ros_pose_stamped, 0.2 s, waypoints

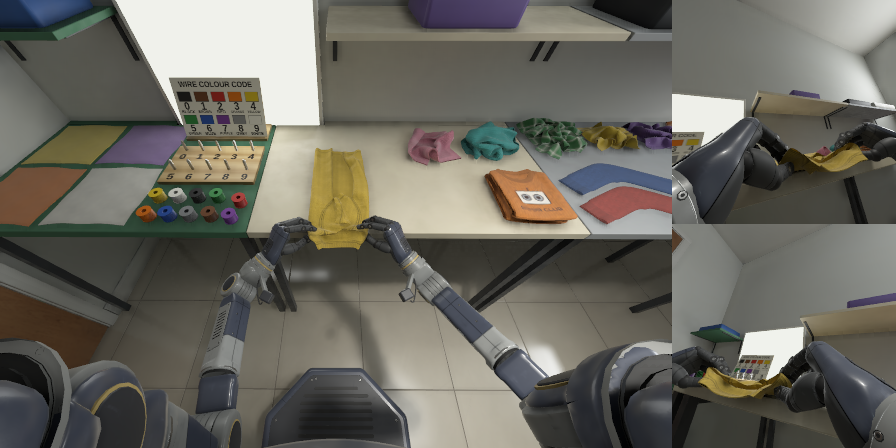R 509 -72 781, 51 82 -27, 47 0 88, 0, tips 16 40 124, 20 55 126, 4 53 125, -12 50 122, -28 51 110. L 504 69 780, 51 -82 -27, -47 0 -88, 1, tips 15 -38 123, 20 -54 126, 5 -54 125, -13 -49 122, -27 -51 109. Base. Head 0 52. Camera 107 0 1325, 61 0 -79, 0 -100 0
right_pose: {position: {x: 0.5091, y: -0.0717, z: 0.7810}, orientation: {x: 0.371, y: 0.704, z: 0.604, w: 0.044}}
right_gripper: {position: 0.0000}
right_thumb: {thumb_x: 0.0155, thumb_y: 0.0395, thumb_z: 0.1238}
right_index: {index_x: 0.0201, index_y: 0.0553, index_z: 0.1257}
right_middle: {middle_x: 0.0038, middle_y: 0.0525, middle_z: 0.1247}
right_ring: {ring_x: -0.0123, ring_y: 0.0497, ring_z: 0.1222}
right_little: {little_x: -0.0281, little_y: 0.0509, little_z: 0.1096}
left_pose: {position: {x: 0.5040, y: 0.0686, z: 0.7796}, orientation: {x: -0.371, y: 0.706, z: -0.601, w: 0.043}}
left_gripper: {position: 0.0007}
left_thumb: {thumb_x: 0.0154, thumb_y: -0.0381, thumb_z: 0.1234}
left_index: {index_x: 0.0203, index_y: -0.0539, index_z: 0.1255}
left_middle: {middle_x: 0.0046, middle_y: -0.0537, middle_z: 0.1247}
left_ring: {ring_x: -0.0130, ring_y: -0.0493, ring_z: 0.1217}
left_little: {little_x: -0.0272, little_y: -0.0507, little_z: 0.1092}
base: {forward: 0.0000, left: 0.0000, turn_left: 0.000}
head: {pan: 0.002, tilt: 0.909}

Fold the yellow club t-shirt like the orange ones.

right_thumb: {thumb_x: 0.0174, thumb_y: 0.0585, thumb_z: 0.1160}
right_index: {index_x: 0.0197, index_y: 0.0435, index_z: 0.1213}
right_middle: {middle_x: 0.0049, middle_y: 0.0466, middle_z: 0.1228}
right_ring: {ring_x: -0.0123, ring_y: 0.0478, ring_z: 0.1213}
right_little: {little_x: -0.0271, little_y: 0.0499, little_z: 0.1096}
left_gripper: {position: 0.0000}
left_thumb: {thumb_x: 0.0174, thumb_y: -0.0573, thumb_z: 0.1164}
left_index: {index_x: 0.0197, index_y: -0.0412, index_z: 0.1205}
left_middle: {middle_x: 0.0048, middle_y: -0.0483, middle_z: 0.1225}
left_ring: {ring_x: -0.0129, ring_y: -0.0481, ring_z: 0.1215}
left_little: {little_x: -0.0274, little_y: -0.0500, little_z: 0.1093}
base: {forward: 0.0001, left: 0.0000, turn_left: 0.000}
